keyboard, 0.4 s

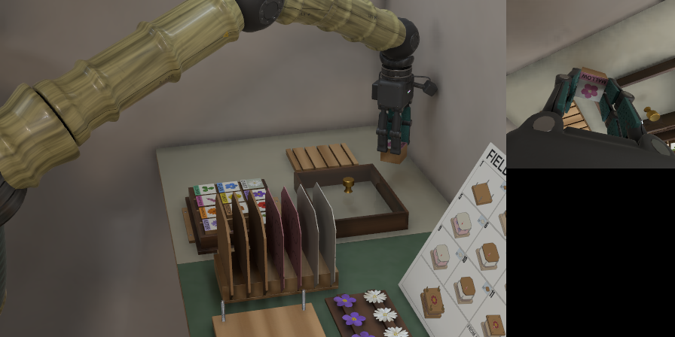R 282 734 1647, 0 100 0, -48 0 -88, 44. Base. Camera 832, -2 43 90, 100 4 0

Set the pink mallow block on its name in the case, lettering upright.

> a47 r17 s33 q31 x10
